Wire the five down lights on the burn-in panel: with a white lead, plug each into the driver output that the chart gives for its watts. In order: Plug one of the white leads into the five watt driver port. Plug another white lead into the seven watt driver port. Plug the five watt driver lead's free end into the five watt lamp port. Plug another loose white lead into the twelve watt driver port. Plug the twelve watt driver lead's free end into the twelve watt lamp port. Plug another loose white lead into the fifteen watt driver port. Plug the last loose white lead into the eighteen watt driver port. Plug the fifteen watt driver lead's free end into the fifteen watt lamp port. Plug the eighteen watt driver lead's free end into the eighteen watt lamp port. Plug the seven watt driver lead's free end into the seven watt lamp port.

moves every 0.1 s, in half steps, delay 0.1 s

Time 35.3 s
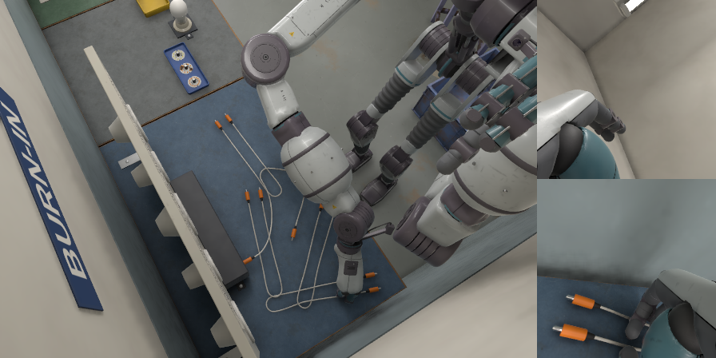C570 R565807287500600500491500400001t524544633i527575635m509554593e505712403 L555595293421527445523596515119t521514652i530370654m506370654e593715301

Ri500496501
Rt500503500i500496501
Rt500503500i500496501
Rt500504500i500496500
Ri500495500
Rt500504500
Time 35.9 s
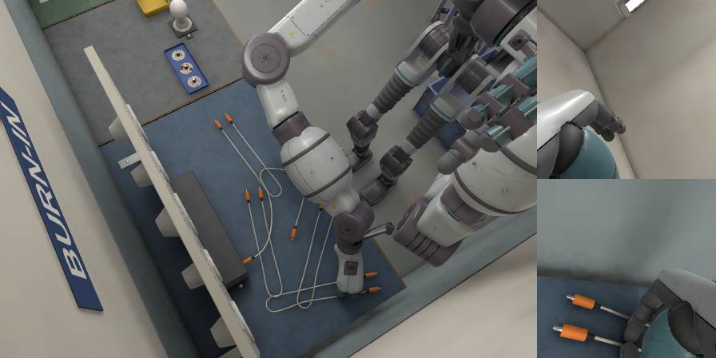C570 R565807287501600500491500400000t524549633i527569635m509554593e505712403 L555595293421527445523596515119t521514652i530370654m506370654e593715301

Rt500504500i500496501
Rt500504500i500496501
Rt500504500
Rt500505499i501495499
Rt501506496i501495497
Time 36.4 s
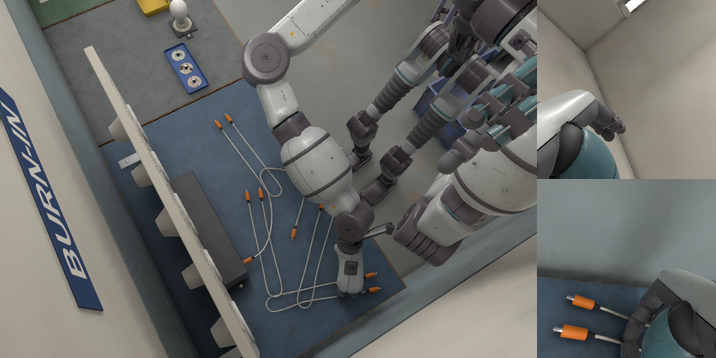C570 R565807287501600500491500400000t524551635i527568636m509554593e505712403 L555595293421527445523596515119t521514652i530370654m506370654e593715301

Rt503516490i503485491m500500497
Rt505525483i505476484m500499496
Rt505527481i506474482
Rm500500496
Rm500500496
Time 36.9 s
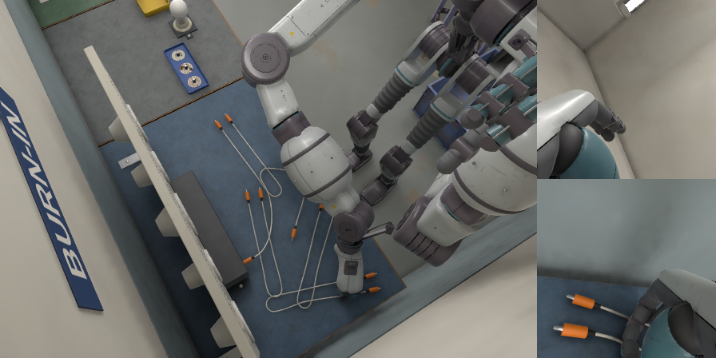C570 R565807287501600500491500400000t524552634i528567635m509554588e505712403 L555595293421527445523596515119t521514652i530370654m506370654e593715301

Rm500500496
Rm500500496
R500506503500500500500m500500496
R498498507500502500500m500500496
R495488512500506500500m500500497
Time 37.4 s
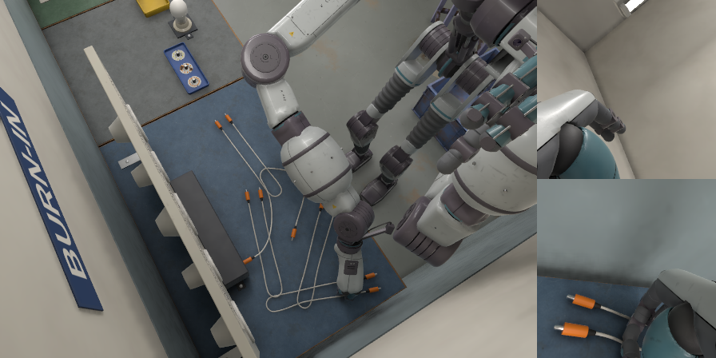C570 R565806288501600500490500400000t524552634i528567636m509554581e505712403 L555595293421527445523596515119t521514652i530370654m506370654e593715301

R491470526500514500500m500501497
R487458546500520500500e473480526
R481452567501528502500m500502499e465478539
R476452582501534502500e461484550
R474458592501536502500e461490555
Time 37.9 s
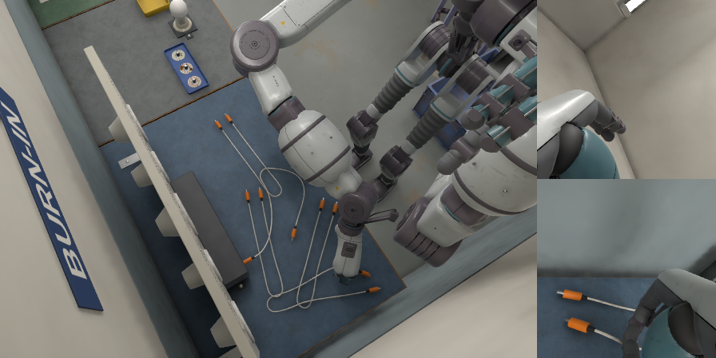C570 R560795303500600499467499406000t524552634i528567636m509556579e497709412 L555595293421527445523596515119t521514652i530370654m506370654e593715301

R472468596503536500500e464494556
R474478597503536500500e466498556
R472482599503536500500e471500555
R473490600503536500500e474506555
R472496602503536500500e476510555
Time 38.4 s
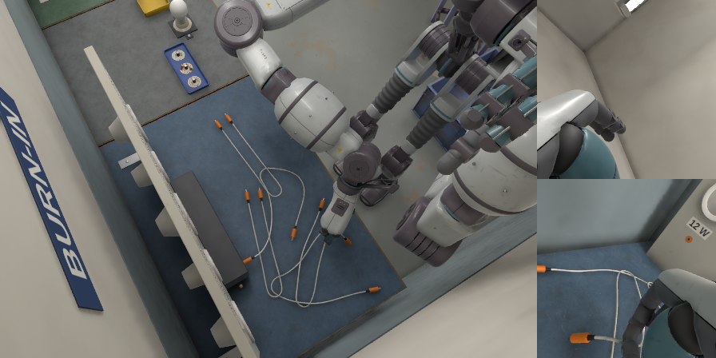C570 R553790329501600499439499421000t524552634i528567636m509556579e488709428 L555595293421527446523596515119t521514652i530370654m506370654e593715301

R472504602503536500500e479514555
R471508600503536500500e482518555
R472516602503536500500e485524556
R472524599504534502500e489528557
R472532596504534502500e492534558
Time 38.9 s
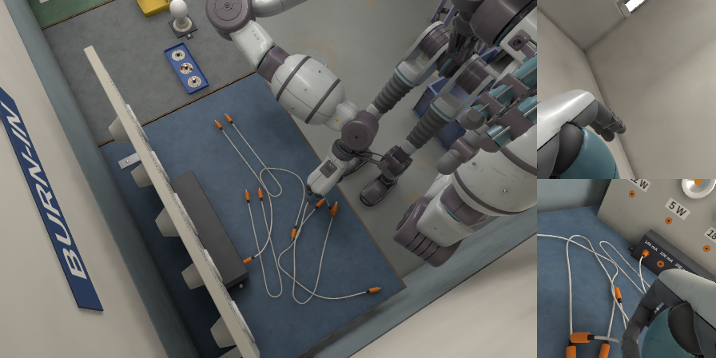C570 R546792352501600499419500442000t524552634i528567636m509556579e484715444 L555595293421527446523596515119t521514652i530370654m506370654e593715301

R474538595503536500500e495536558
R476546588503534500500e499540554
R478544575501530502500e501536547
R483544560501524502500e503532537
R486540544503518500500
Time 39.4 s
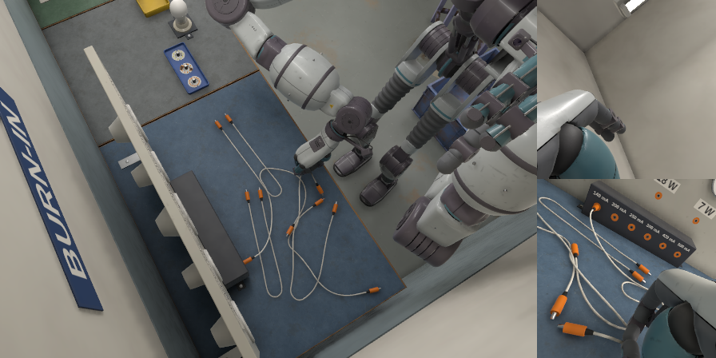C570 R540804374500600499405500468000t524552634i528567636m509556579e483724459 L555595293421527445523596515119t521514652i530370654m506370654e593715301

R491530526503512500500
R495522515
R498510507501502502500
R498508504
hold
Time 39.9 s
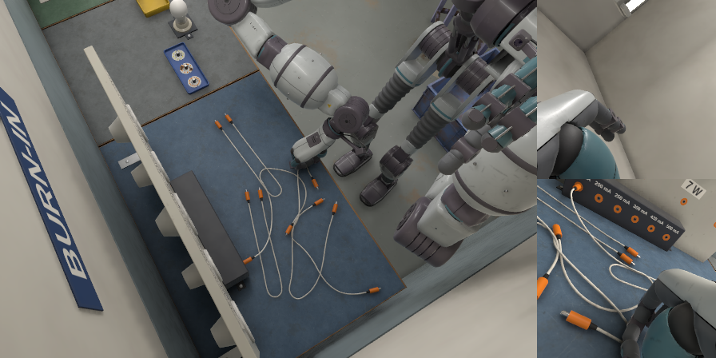C570 R539806377500600499404500472000t524552634i528567635m509556579e484727461 L555595293421527445523596515119t521514652i530370654m506370654e593715301

hold
Rt504524483i505478484m500499501
R498506504t502511491i502490492m500498506
Rt501495498i500504498m500501509
Rt500489500i499509500m500499511
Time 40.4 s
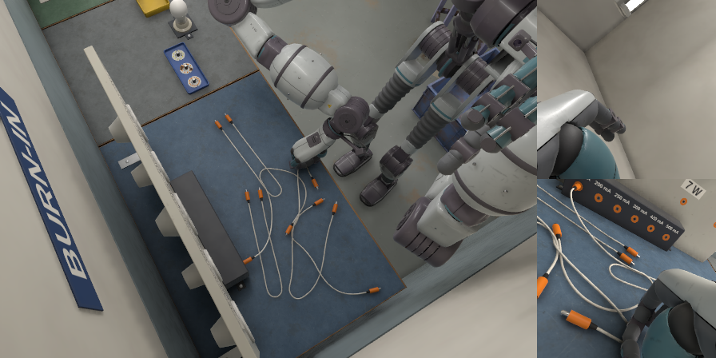C570 R539807377500600500404500472000t524551633i528567634m509555584e484727461 L555595293421527445523596515119t521514652i530370654m506370654e593715301

Rt500488501i499511502m500500508
Rt499489502i498511503m500499505
Rt500491501
Rt500494501i499506502
Ri499505502
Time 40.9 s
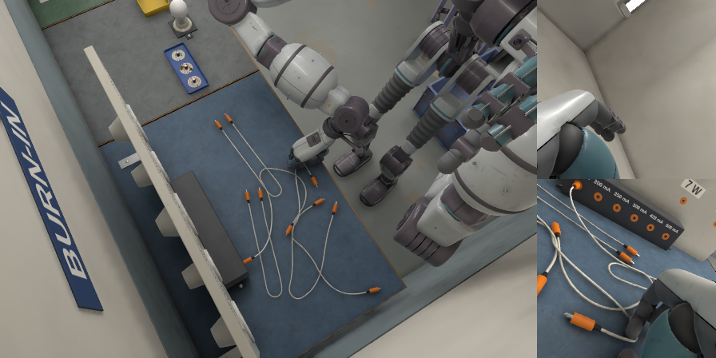C570 R539807377500600500404500472008t524537633i527576634m509554593e484727461 L555595293421527445523596515119t521514652i530370654m506370654e593715301

Rt500503500i500500501
Rt501510497i501494498m500500497e506520513
Rt502516494i502488495m500499496e515544529
Rt502515494i503487494m500499496e520558538
Rt499495503i499505503m500500503e523558538
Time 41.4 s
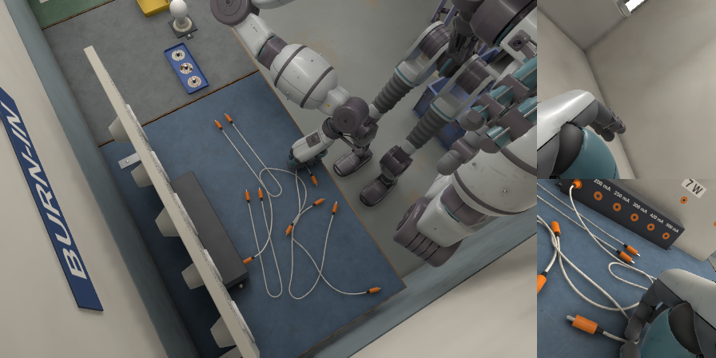C570 R539807377500600500404500472000t526549629i528569631m509554589e486734466 L555595293421528445523596515119t521514652i530370654m506370654e593715301

Rt498490505i498509505e524558537
Rt498489505i497511505e527556534
Rt499496502e527556534
R497504500t500498501i498507503e532556533
Re535556534
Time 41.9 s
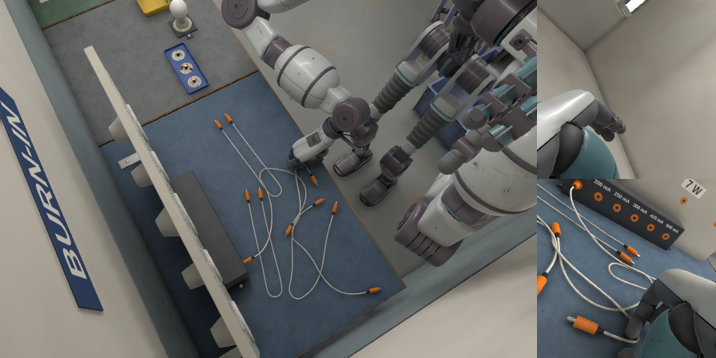C570 R539806377500600500404500471005t524540634i526576635m509554593e493748475 L555595293421527445523596515119t521514652i530370654m506370654e593715301

Rt500499500e538556531
Re539554530
Re541554528
R498506501i499504503e542552527
Rt500501500e544552526
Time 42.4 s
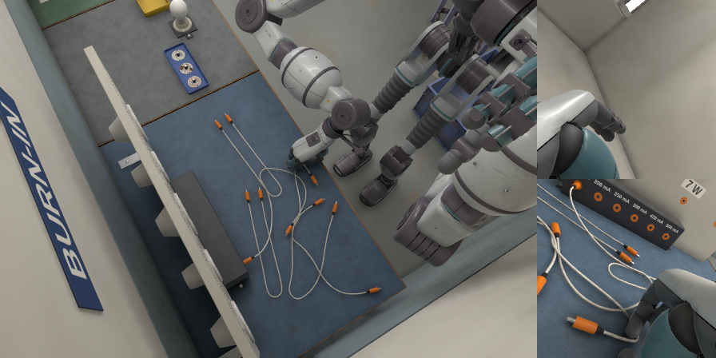C570 R539806377500600500404500471006t524540633i526577635m509554593e503762482 L555595293421527445523596515119t521514652i530370654m506370654e593715301

Re547550523
Re548548522
Ri499503503e550548520
Re552548521
Re555546518
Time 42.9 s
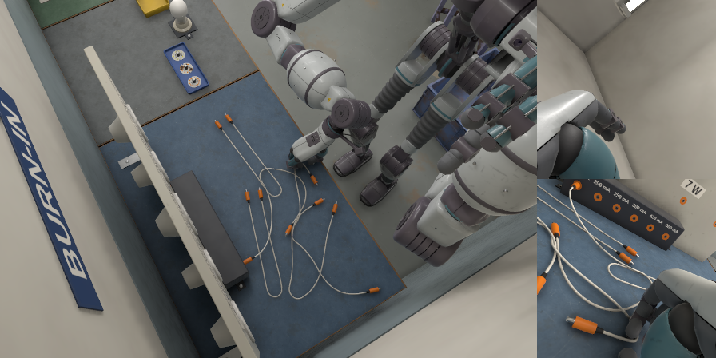C570 R539806377500600500404500471005t524541633i526576635m509554593e515774487 L555595293421527445523596515119t521514652i530370654m506370654e593715301

R498508501e558544518
Re560544517
Re562544513
Rt500499500i498505503e563542511
R500502503500498500500t500498500i498506503e543528510
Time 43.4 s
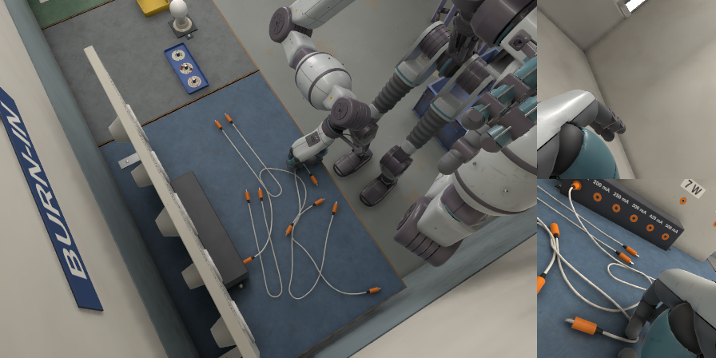C570 R539806377500600499404500471004t524540633i526576635m509554593e531785490 L555595293421527445523596515119t521514652i530370654m506370654e593715301

R500494503500494500500i498507503e514508507
R499486498501482502500e484488509
R498480491501468502500
R501478489500452500500i500497498
R504478489499442498500i501496497
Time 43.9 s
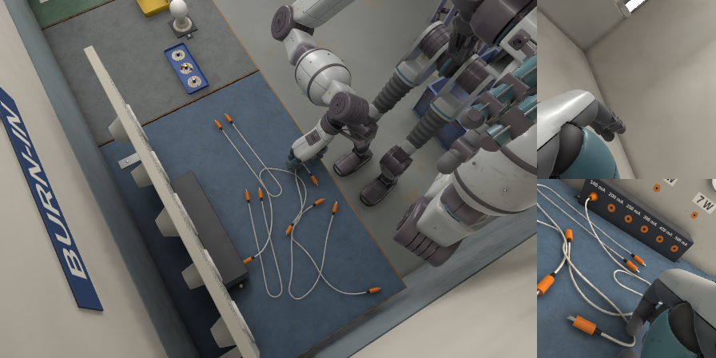C570 R539802376499600500416500446009t524538633i526581637m509554593e527782494 L555595293421527445523596515119t521514652i530370654m506370654e593715301

R504478486499436498500i501496498e438446538
R504482483499434498500e437442534
R504484483499434498500e443442532
R504486483497434497500e447442528
R505486482497434497500e446440520
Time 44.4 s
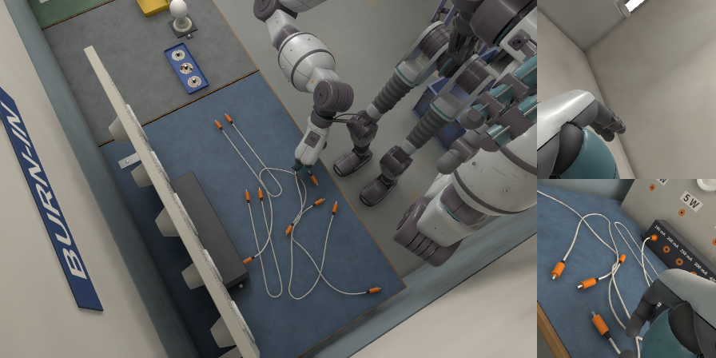C570 R540798372499600500460500409008t524538633i526578636m509554593e512768501 L555595293421527445523596515119t521514652i530370654m506370654e593715301

R505488482499434496500
R505488482500434497500
R507488481499434498500
R508488482497434497500
R508490482499436496500
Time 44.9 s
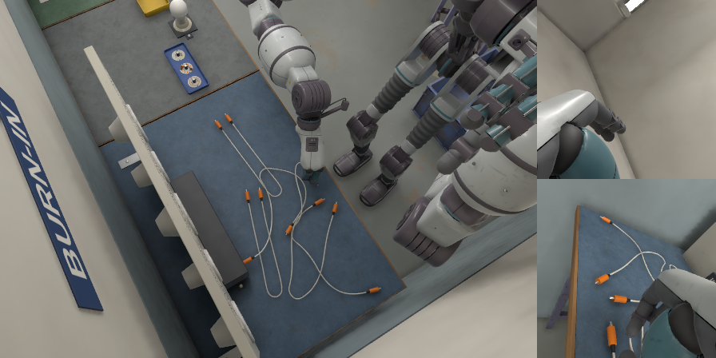C570 R542796368499600500512500401008t524538633i526578636m509554593e500755500 L555595293421527445523596515119t521514652i530370654m506370654e593715301

R507490481500436497500
R508490479500434497500
R510490481500434497500
R510492481500434497500
R510494481500434497500
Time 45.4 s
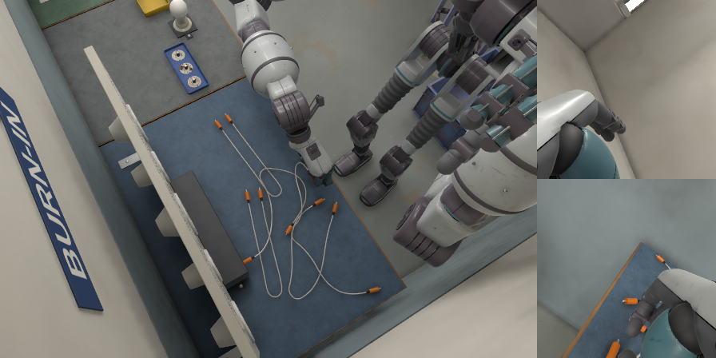C570 R544794363500600500565500424008t524538633i526578636m509554593e492746489 L555595293421527445523596515119t521514652i530370654m506370654e593715301

R510494481499434498500
R511494482500434500500
R511496485502434499500
R511496485502434499500e497486415
R511498485501434502500
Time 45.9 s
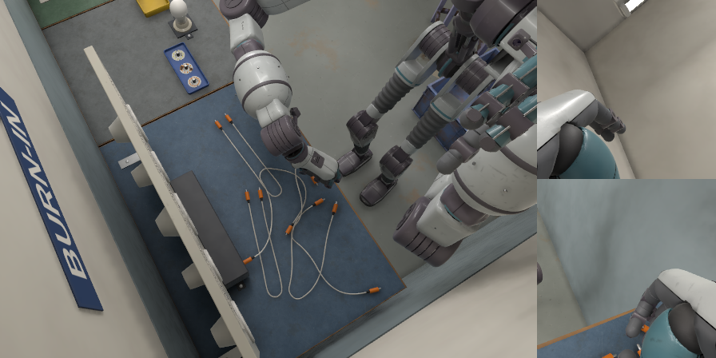C570 R547793359501600499596499473008t524538633i526578636m509554593e490744470 L555595293421528445523596515119t521514652i530370654m506370654e593715301

R511500485501438502500
R509504486503442500500
R508506491503450500500
R505508493500460500500
R502510496500474500500
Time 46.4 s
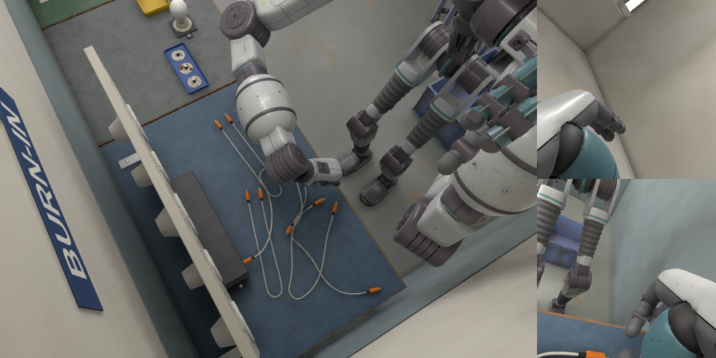C570 R548794357501600500598499521008t524538633i526578636m509554593e492742453 L555595293421528445523596516119t521514652i530370654m506370654e593715301

R502510499501484502500
R503508500
hold
hold
hold
R495502507
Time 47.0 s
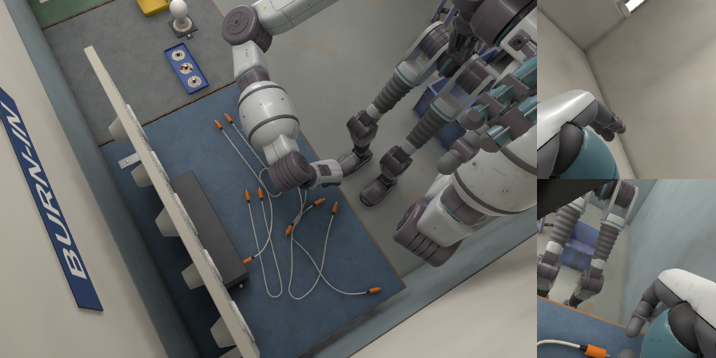C570 R549795357500600500596500528008t524538633i526578636m509554593e493742450 L555595293421527445523596515119t521514652i530370654m506370654e593715301

R491506514
R484514527e491496529
R479522537500498500500
R478532535
R484540527
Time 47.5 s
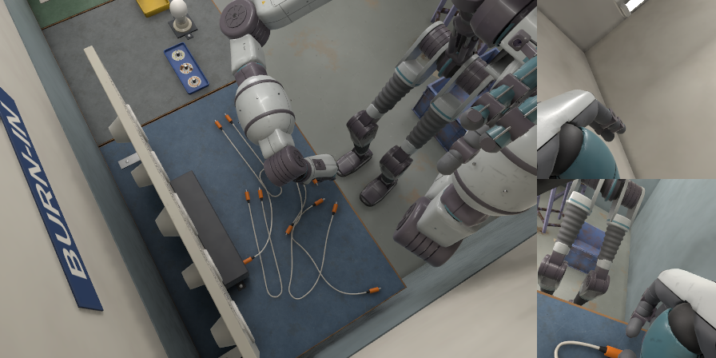C570 R544801364500600500596500529008t524538633i526578636m509554593e492742457 L555595293421527445523596515119t521514652i530370654m506370654e593715301

R492540515
R497534505
R498524501
R500514500
hold
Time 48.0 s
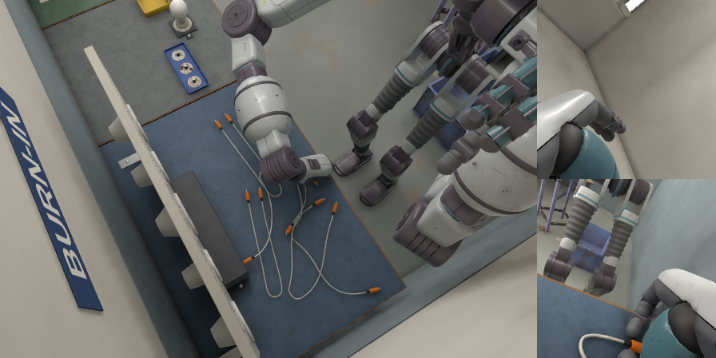C570 R544807365500600500596500529007t524538633i526578635m509554593e493745460 L555595293421527445523596515119t521514652i530370654m506370654e593715301

hold
Rt500502500i500498501
Rt500503500i500496501
hold
Rt500504500i500496501
Rt500504500i500496501
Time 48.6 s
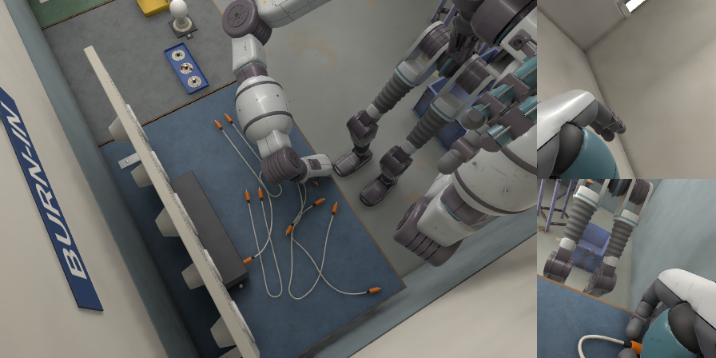C570 R544807366500600500596500529003t524541633i527575635m509554593e493745460 L555595293421527445523596515119t521514652i530370654m506370654e593715301

Ri500496501
Rt500503500i500495501
Rt500504500
Ri501495501
Rt501508495i501492496m500500498
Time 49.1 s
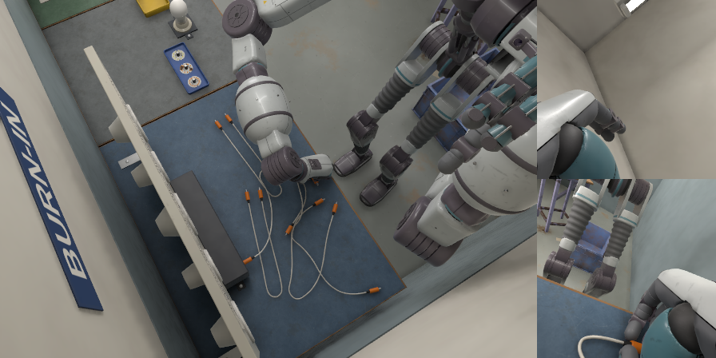C570 R544806366500600500596500529000t524545634i527572635m509554593e493745460 L555595293421527445523596515119t521514652i530370654m506370654e593715301

Rt503517489i504483489m500499496
Rt504523484i505478484
Rt504523486i505478486m500500496
Rt504521488i505478487m500500496
Rt504521488m500500496
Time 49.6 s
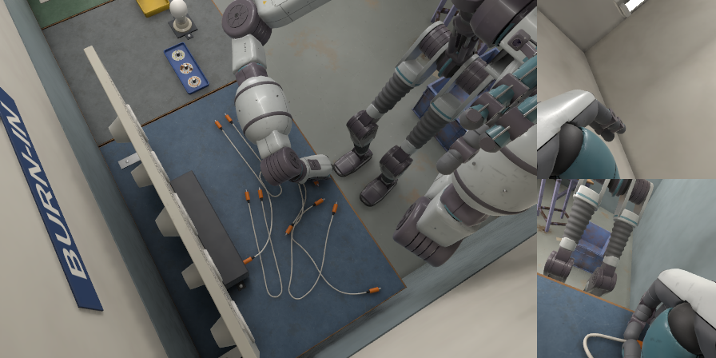C570 R544807366500600500596500529000t524550631i528568633m509554587e493745460 L555595293421527445523596515119t521514652i530370654m506370654e593715301

R497504500t505522487i505478486m500500496
Ri505478485m500500496
R497500500
R497490497500504500500i505477485m500500496
R496476493501514502500
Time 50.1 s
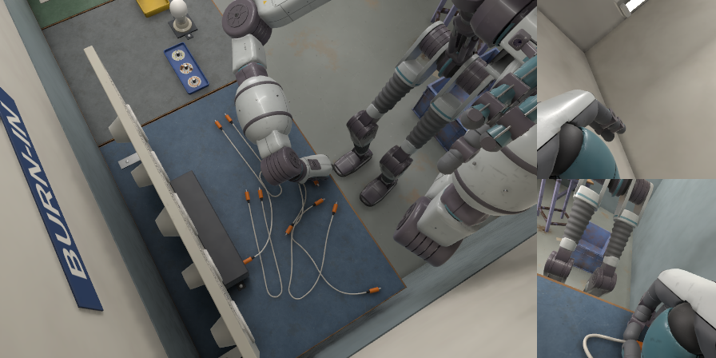C570 R544806365500600501596499528000t524550631i528568634m509554582e493745460 L555595293421527445523596515119t521514652i530370654m506370654e593715301

R492466485504526502500t504520488i504480487m500501497
R486464475506538500500t503517491i503483490m500501497e490484506
R478466463506550500500t503514493i503486492m500501497
R469470453507556499500t502512494i502488493m500501498
R462476448509558498500t503515492i503485491m500501500
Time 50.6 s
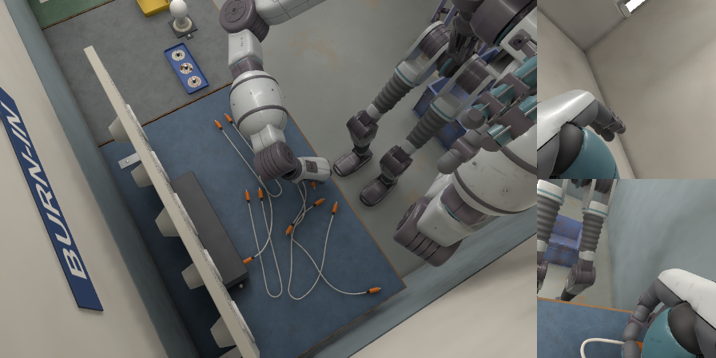C570 R540798359500600505600500497000t523550632i527568635m509555577e491742461 L555595293421527445523596515119t521514652i530370654m506370654e593715301

R457478445507556496500m500501501
R453482443506556498500m500500502
R452484441506554498500t503516491i502484490m500500503e496490495
R447486440506554498500m500499503e495488491
R442488439505552496500i503483490e496490490
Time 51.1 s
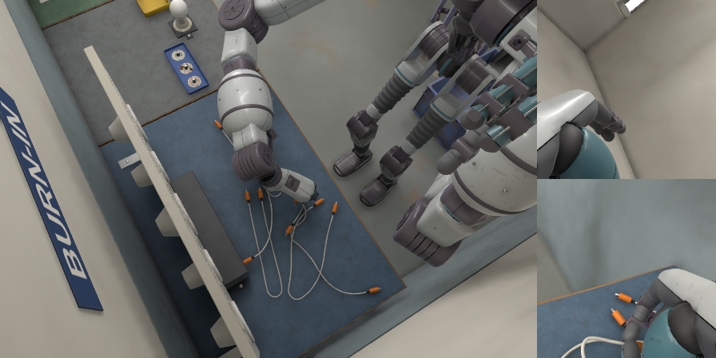C570 R527793343508599512583500445000t524550632i529568635m509555580e490740459 L555595293421527445523596515119t521514652i530370654m506370654e593715301

R439492439505552496500t503517490i502483489m500500502
R438494438503550495500t504518490i503482489
R435498437502550496500
R435504440502546496500t504519489i504481488
R436510445502542496500e503496479
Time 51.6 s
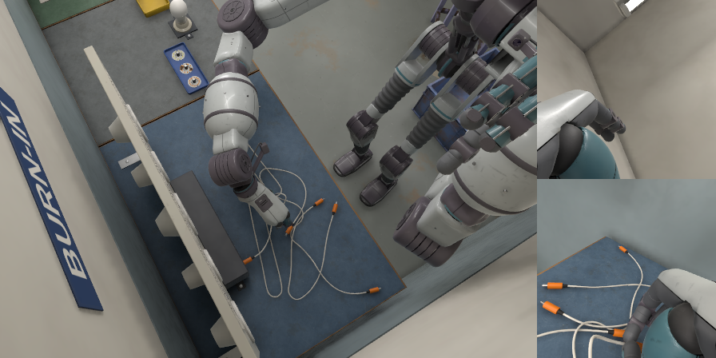C570 R513791328517598511554500416000t523550633i527568636m509555582e491739454 L555595293421527445523596515119t521514652i530370654m506370654e593715301

R442518452500536497500t505520488i505480487m500500499
R451522463500528500500
R466524474500518500500t505521487i505479486
R477520483
R486516493t505522486i505478485m500500499
